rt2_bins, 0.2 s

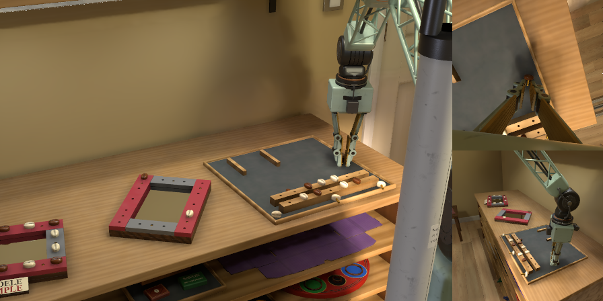R 879 -432 813, 0 0 -100, -48 -88 0, 13. Camera -496 745 1681, 79 -44 -43, -48 -88 1

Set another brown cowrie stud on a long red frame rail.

0 128 128 127 128 128 128 236
